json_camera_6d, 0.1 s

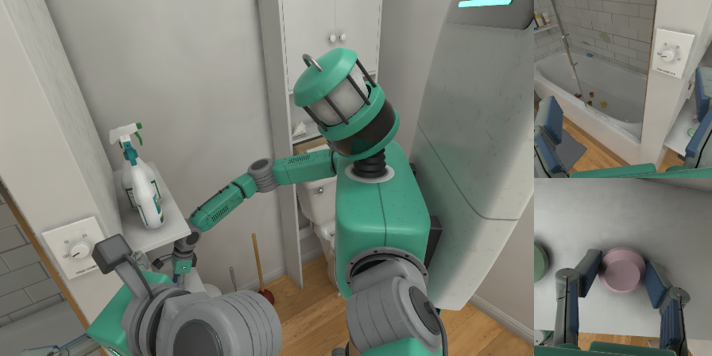R -310 377 1006, -23 92 31, -42 -38 82, 44. L -222 144 349, -87 4 49, 36 -62 70, 116. Base. Camera 1602, -11 -88 -46
{"right": {"position": [-0.310, 0.377, 1.006], "rotation": [-0.876, -0.063, -0.478, -0.422, -0.379, 0.824], "gripper": 0.044}, "left": {"position": [-0.222, 0.144, 0.349], "rotation": [-0.328, -0.785, -0.525, 0.364, -0.618, 0.697], "gripper": 0.116}, "base": [0.000, 0.000, 0.000]}

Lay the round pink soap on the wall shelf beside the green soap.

{"right": {"position": [-0.311, 0.377, 1.007], "rotation": [-0.877, -0.064, -0.477, -0.421, -0.380, 0.824], "gripper": 0.065}, "left": {"position": [-0.222, 0.144, 0.349], "rotation": [-0.327, -0.786, -0.525, 0.364, -0.617, 0.697], "gripper": 0.116}, "base": [0.000, 0.000, 0.000]}
